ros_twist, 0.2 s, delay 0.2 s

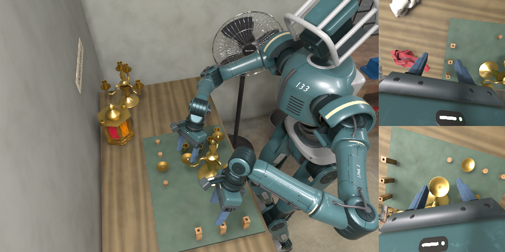R 526 26 181, 31 18 -93, 48 -88 -1, 69. L 498 335 273, 31 7 -95, -11 -99 -11, 66. Base. Camera 652 745 1081, -14 -69 -72, -97 23 -3

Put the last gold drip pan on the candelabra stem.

right_twist: {linear: {x: 0.099, y: -0.140, z: -0.033}, angular: {x: -0.03, y: -0.02, z: -0.14}}
right_gripper: {position: 0.069}
left_twist: {linear: {x: 0.000, y: 0.000, z: 0.000}, angular: {x: 0.00, y: 0.00, z: 0.00}}
left_gripper: {position: 0.066}
cmd_vel: {linear: {x: 0.000, y: 0.000}, angular: {z: 0.00}}
